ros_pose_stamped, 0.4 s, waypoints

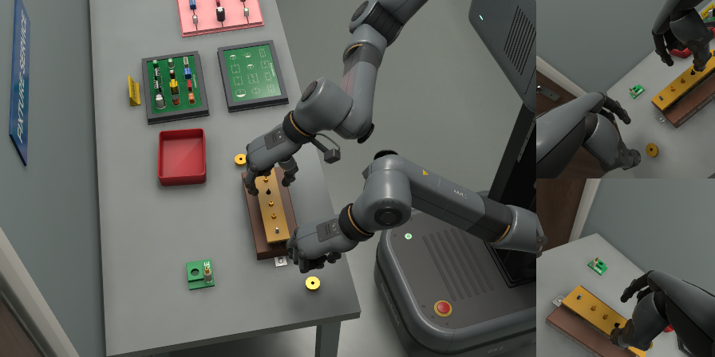R 585 32 115, 1 -1 -100, 99 -10 1, 29, tips 17 15 124, 26 77 125, 6 44 75, -13 40 67. L 555 215 114, 3 -1 -100, -98 17 -3, 29, tips 17 -15 124, 26 -77 125, 6 -44 75, -13 -40 66. Camera 786 832 1265, -14 -57 -81, -96 28 -3
right_pose: {position: {x: 0.5851, y: 0.0319, z: 0.1146}, orientation: {x: 0.742, y: 0.670, z: -0.001, w: 0.006}}
right_gripper: {position: 0.0295}
right_thumb: {thumb_x: 0.0173, thumb_y: 0.0148, thumb_z: 0.1235}
right_index: {index_x: 0.0263, index_y: 0.0774, index_z: 0.1250}
right_middle: {middle_x: 0.0056, middle_y: 0.0441, middle_z: 0.0751}
right_ring: {ring_x: -0.0131, ring_y: 0.0400, ring_z: 0.0668}
left_pose: {position: {x: 0.5549, y: 0.2154, z: 0.1137}, orientation: {x: -0.644, y: 0.765, z: -0.015, w: 0.010}}
left_gripper: {position: 0.0286}
left_thumb: {thumb_x: 0.0166, thumb_y: -0.0150, thumb_z: 0.1238}
left_index: {index_x: 0.0262, index_y: -0.0767, index_z: 0.1250}
left_middle: {middle_x: 0.0056, middle_y: -0.0436, middle_z: 0.0746}
left_ring: {ring_x: -0.0131, ring_y: -0.0404, ring_z: 0.0662}

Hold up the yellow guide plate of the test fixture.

right_pose: {position: {x: 0.5850, y: 0.0320, z: 0.1146}, orientation: {x: 0.742, y: 0.671, z: -0.001, w: 0.006}}
right_gripper: {position: 0.0526}
right_thumb: {thumb_x: 0.0163, thumb_y: -0.0012, thumb_z: 0.1245}
right_index: {index_x: 0.0283, index_y: 0.0935, index_z: 0.1260}
right_middle: {middle_x: 0.0056, middle_y: 0.0561, middle_z: 0.1071}
right_ring: {ring_x: -0.0132, ring_y: 0.0403, ring_z: 0.0667}
left_pose: {position: {x: 0.5545, y: 0.2154, z: 0.1137}, orientation: {x: -0.644, y: 0.765, z: -0.015, w: 0.010}}
left_thumb: {thumb_x: 0.0167, thumb_y: -0.0151, thumb_z: 0.1238}
left_index: {index_x: 0.0265, index_y: -0.0777, index_z: 0.1253}
left_middle: {middle_x: 0.0056, middle_y: -0.0435, middle_z: 0.0746}
left_ring: {ring_x: -0.0133, ring_y: -0.0406, ring_z: 0.0660}
